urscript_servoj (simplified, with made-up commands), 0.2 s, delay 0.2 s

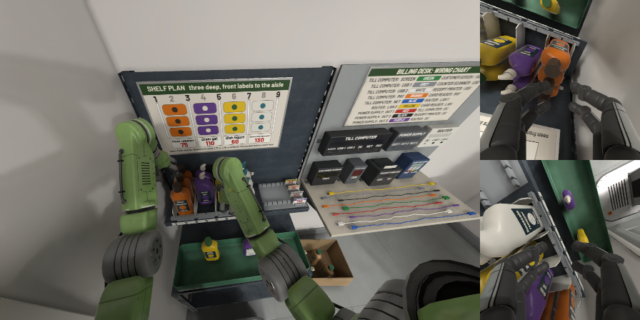R joints -25 -1 64 58 114 150 -17, 523 -12 1085, 15 -1 -99, -92 37 -14, 38, tips 18 -27 147, 18 27 147, -18 27 146, -18 -27 146. L joints 5 10 77 44 120 148 42, 612 245 1211, 31 2 -95, -28 96 -7, 29, tips 19 23 147, 18 -23 147, -18 -23 147, -18 23 147. Torso joints 834. Base. Camera 119 -8 1689, 75 -8 -65, -11 -99 0
right: servoj([-0.4361, -0.0165, 1.1186, 1.0131, 1.9841, 2.6152, -0.2962])
right: rq_move(179)
right: set_thumb([0.018, -0.027, 0.147])
right: set_index([0.018, 0.027, 0.147])
right: set_middle([-0.018, 0.027, 0.146])
right: set_ring([-0.018, -0.027, 0.146])
left: servoj([0.0906, 0.1689, 1.3428, 0.7696, 2.0984, 2.5811, 0.7302])
left: rq_move(196)
left: set_thumb([0.019, 0.023, 0.147])
left: set_index([0.018, -0.023, 0.147])
left: set_middle([-0.018, -0.023, 0.147])
left: set_ring([-0.018, 0.023, 0.147])
set_torso([0.834])
set_base([0.000, 0.000, 0.0000])

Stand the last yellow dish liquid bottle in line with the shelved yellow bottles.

right: servoj([-0.5361, 0.1103, 0.7994, 1.0917, 2.1147, 2.4930, 0.4393])
right: set_index([0.018, 0.027, 0.146])
right: set_ring([-0.018, -0.027, 0.147])
left: servoj([0.0887, 0.1707, 1.3462, 0.7639, 2.0929, 2.5844, 0.7285])
left: set_thumb([0.018, 0.023, 0.146])
left: set_middle([-0.018, -0.024, 0.147])
set_base([0.000, 0.000, 0.0003])
